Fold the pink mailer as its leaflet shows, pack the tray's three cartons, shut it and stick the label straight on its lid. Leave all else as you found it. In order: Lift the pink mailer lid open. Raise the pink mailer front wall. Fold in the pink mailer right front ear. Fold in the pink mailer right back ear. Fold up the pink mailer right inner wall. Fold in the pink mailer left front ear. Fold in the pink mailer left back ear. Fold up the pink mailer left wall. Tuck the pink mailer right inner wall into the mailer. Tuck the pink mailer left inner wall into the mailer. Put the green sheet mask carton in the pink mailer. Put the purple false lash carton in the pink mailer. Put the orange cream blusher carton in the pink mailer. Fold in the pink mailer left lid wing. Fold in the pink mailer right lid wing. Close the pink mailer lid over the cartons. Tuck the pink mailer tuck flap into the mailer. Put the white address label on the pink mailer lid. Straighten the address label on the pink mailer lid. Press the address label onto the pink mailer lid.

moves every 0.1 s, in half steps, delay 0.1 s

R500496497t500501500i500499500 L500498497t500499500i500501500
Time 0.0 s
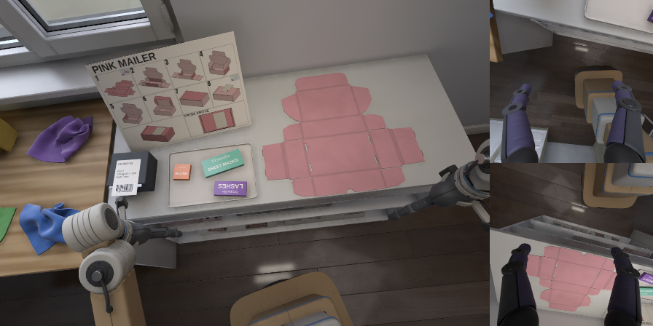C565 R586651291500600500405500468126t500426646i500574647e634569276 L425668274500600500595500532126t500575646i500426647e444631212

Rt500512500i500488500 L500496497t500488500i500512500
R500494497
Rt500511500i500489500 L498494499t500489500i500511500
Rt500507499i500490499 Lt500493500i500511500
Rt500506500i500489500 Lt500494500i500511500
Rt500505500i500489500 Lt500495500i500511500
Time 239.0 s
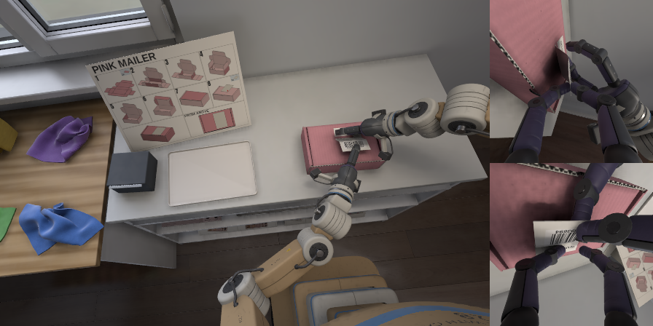C565 R559677353453581534412459476021t500483645i500520646e635603300 L562672336543523587499403526000t500505646i500493646e485667243

R498520496t500492503
R497520495t500490504
R495520493t500488505
R495522493t500486505
Rt500485506
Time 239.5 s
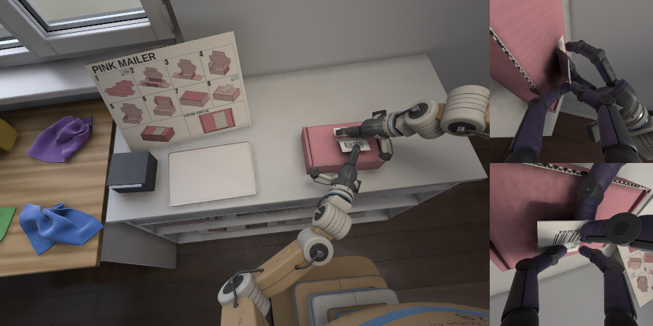C565 R559678353453581535412460476018t500485643i500520646e635604300 L562673336543523587499403526000t500505646i500493646e485667243

Rt500483506
R494522492t500481507
Rt500480507
Rt500478507
Rt500478507
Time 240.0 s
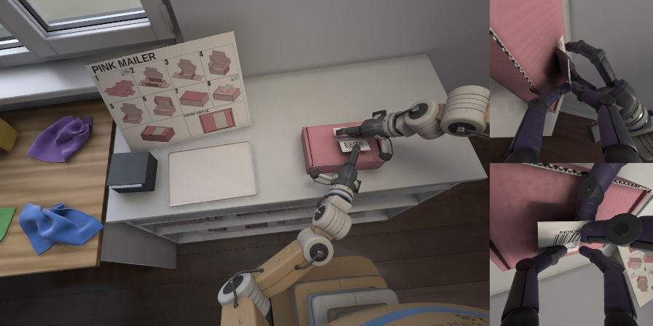C565 R559678353453581535412460476019t500485643i500520646e635604300 L562673336543523587499403526000t500505646i500493646e485667243

Rt500477507 Lt500493497i500512494
Rt500476507 L500494500t500498499i500504498
Rt500475506 L500492500t500501500i500499500
Lt500503500i500497500
R497524495t500475506 Lt500505500i500495500
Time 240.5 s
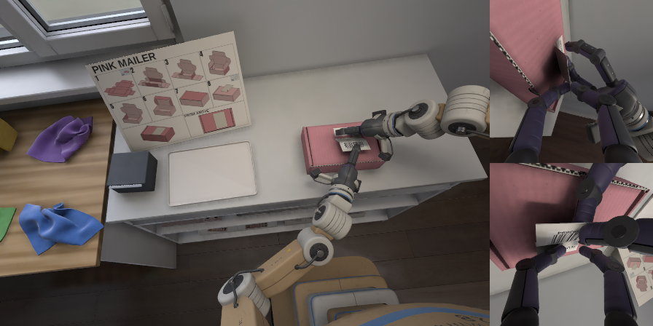C565 R559677353453581535412460476020t500483644i500520646e635604300 L562672336543523587499403526000t500506646i500492646e485667243

Lt500509500i500492500
Lt500507500i500492500
Lt500504500i500493500
R497524495t500475505 L500496497i500495501
L499496494
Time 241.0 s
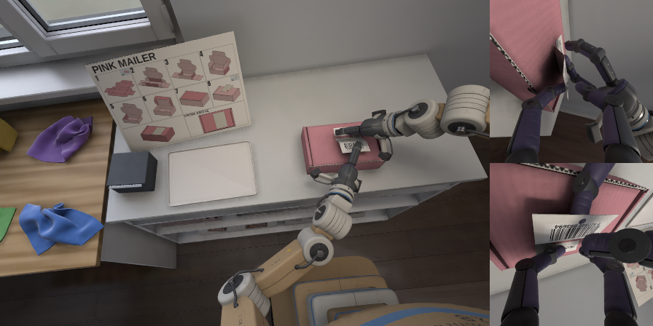C565 R559677353453581535412460476021t500482645i500520646e635604300 L562672336543523587499403526013t500514646i500484646e485667243

L499498489
R499524494 L500498487
L501498486i500501500
L503498484
L502496481i500505499
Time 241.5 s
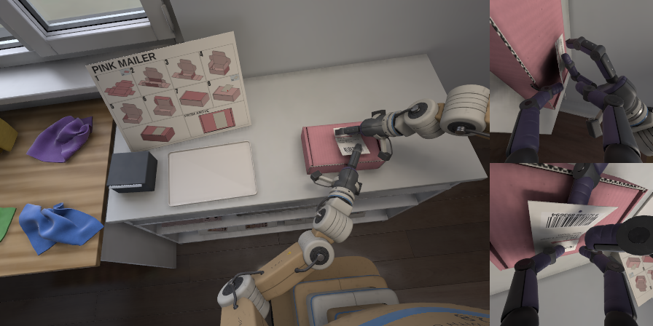C565 R558677353453581535412460476022t500481645i500520646e635604300 L562672334543523587499403526019t500515646i500479648e485667242

L504496480i500508498
R500522497 L504496480i500510497
Rt500477505 L504494483i500512495
L504494485i500514494
Li500515494
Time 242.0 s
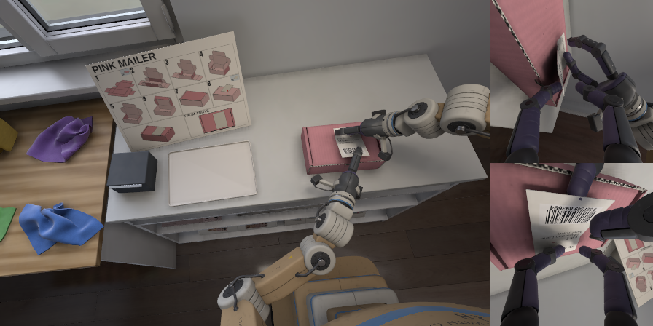C565 R558677353453581535412460476022t500481645i500520646e635603300 L562672332543523588499403525021t500515646i500477650e485668240

L503494487498502499500i500515493
L502494488i500515493
hold
R501518496 L493496489t500506500i500499498
R501500496 L458488481t500509500i500487503
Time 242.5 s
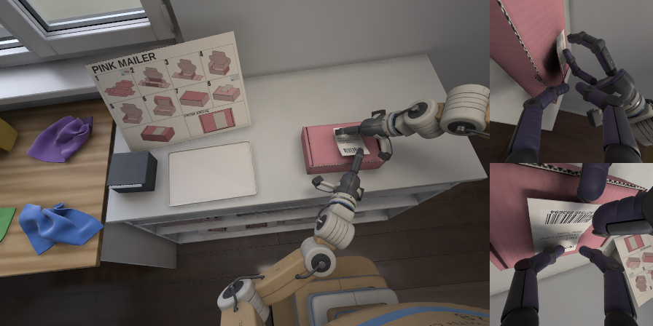C565 R558677353453581535412460476023t500481645i500520646e635604300 L562671330543523587499403526006t500515646i500492643e485668239

R501480498t500479504 L421476464i500485504
R503480515 L404470452
R501492527t500490501 L401468450
R500506518t500499500 L403470451
R501518506t500504499 L410472455
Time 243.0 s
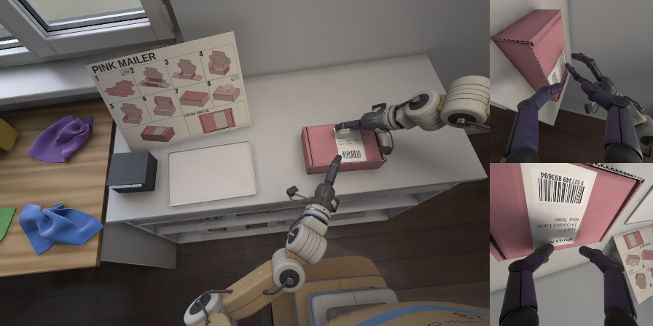C565 R558674356453582534412459476040t500463649i500520646e633602300 L543666321543523587499404526029t500523646i500478647e465665231

R500524500t500506499 L445482473
R498528499t500506499
R498524496t500505500 L499498502
R498516493t500501501
R496498492
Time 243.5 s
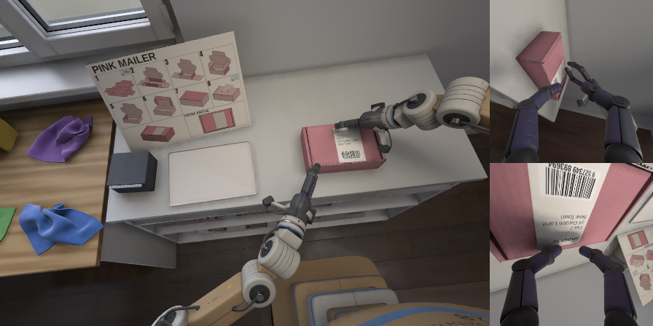C565 R559677358454582535411460476026t500478645i500520646e632604300 L531663315544523587499403526029t500523646i500478647e451658225

R495482488t500497502
R499480473
R503488456t500501500
R508494447
R507498451t500502499e524494499
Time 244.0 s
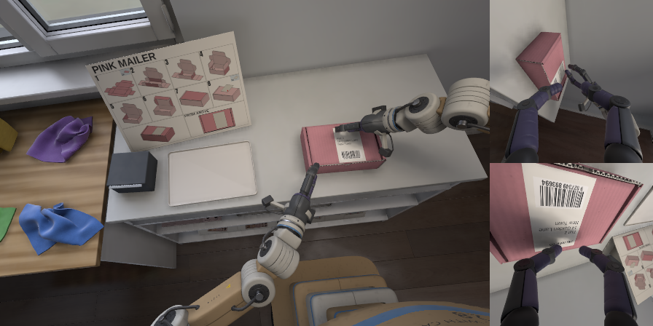C565 R558674352453582534412460476027t500477647i500520646e636602300 L530662315544523587499403526029t500523646i500478647e451658225

R503506468
R500514487
R501520496
R501518498
R503512497
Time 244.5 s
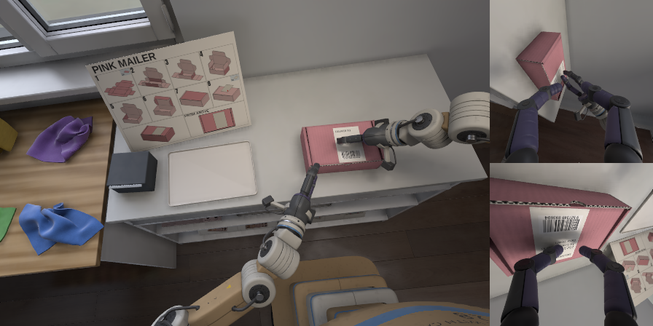C565 R559677346453582534412459476024t500480646i500520646e639603300 L530663315544523587499403526029t500523646i500478647e451658225

R501506496
R498490496t500496502
R499476492t500495502
R502476478t500496502
R505488463t500499500
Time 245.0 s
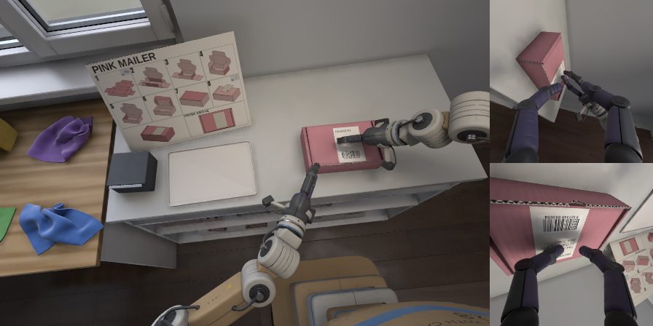C565 R559676346453582534412459476025t500479646i500520646e640602300 L530663315544523587499403526029t500523646i500478647e451658225

R504494454t500501500
R504498454
R504508470
R502516488
R500518497
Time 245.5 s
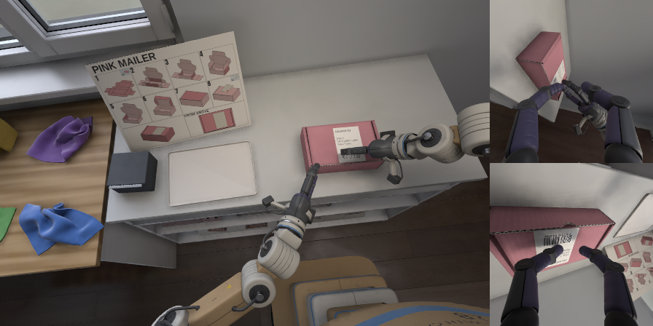C565 R559675336453581534412459476025t500479646i500520646e644602299 L530662315544523587499403526029t500523646i500478647e451658225

R501516498
R503510497
hold
Rt500496501
R498506496t500495502
Rt500494502
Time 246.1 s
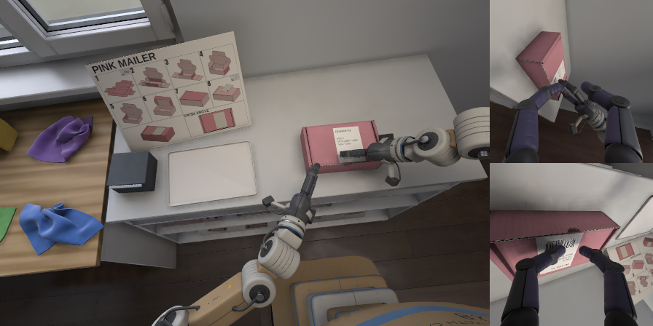C565 R560678336453581534412460476021t500483645i500520646e643604299 L531663315544523587499403526029t500523646i500478647e451658225

Rt500493502
hold
Rt500492503
Rt500492503
L503498500
Rt500491503
hold
Rt500490503
hold
R501498496
R500478497t500489504
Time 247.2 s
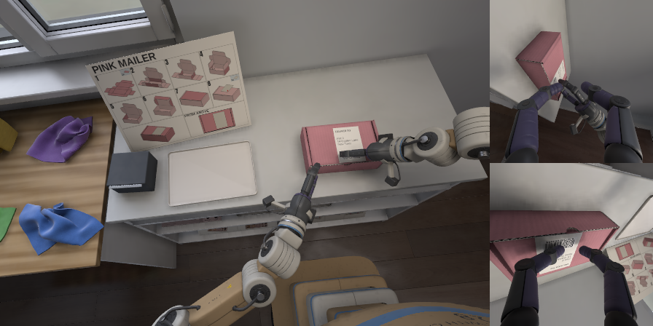C565 R559678336453581534412459476023t500481645i500520646e643604299 L531663315544523587499403526029t500523646i500478647e452658225

R512456502t500487503i500503500e506468499
R528436507t500496500 L501496496
R545434508t500502498i500505500
R553442508t500505498
R564452504t500501498i500505500
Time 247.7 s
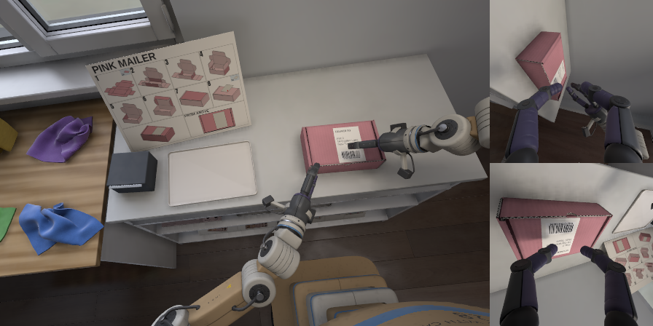C565 R564666337453581534412459476036t500470648i500523647e649596298 L530662315544523587499403526029t500523646i500478647e451658225

R569462498
R573470496
R578472497e561484473
R581472496e562486468
R579472498e559488466
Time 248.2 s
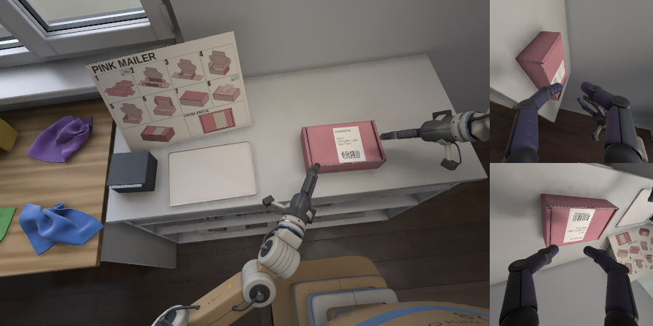C565 R583657338453581534412459476040t500471646i500528647e666591292 L531663315544523587499403526029t500523646i500478647e451658225

R561478498
R528488497
hold
hold
hold
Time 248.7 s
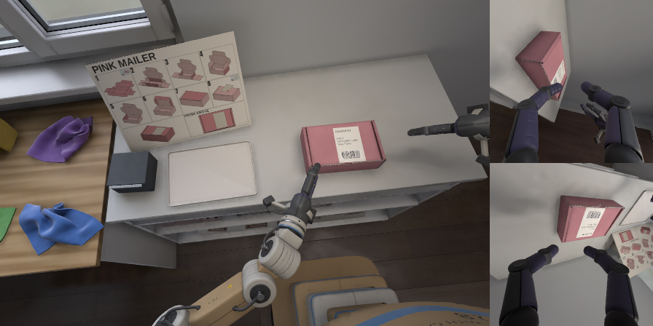C565 R596653337453581534412459476040t500471646i500528647e676589286 L531663315544523587499403526029t500523646i500478647e451658225

hold
hold
hold
hold
hold
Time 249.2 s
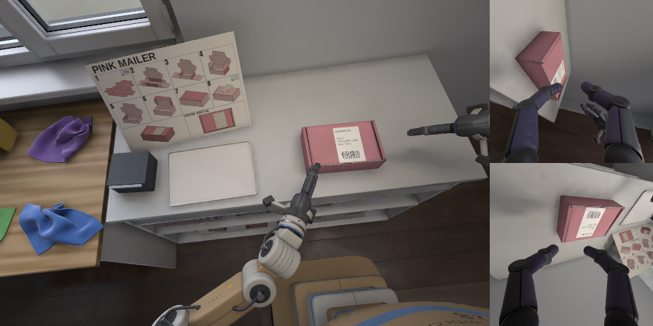C565 R596653337453582534412459476040t500471646i500528647e675589286 L531663315544523587499403526029t500523646i500478647e451658225

hold
hold
hold
hold
hold
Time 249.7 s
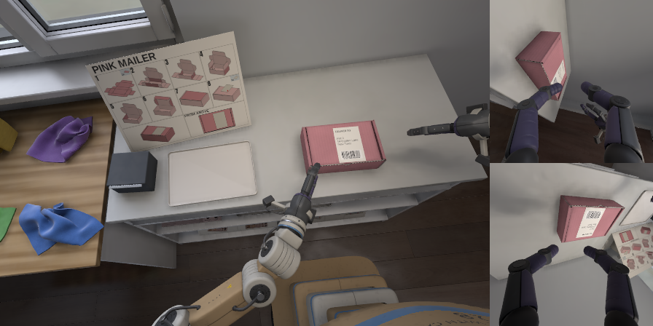C565 R596653337453582534412459476040t500471646i500528647e675589286 L531663315544523587499403526029t500523646i500478647e451658225

done
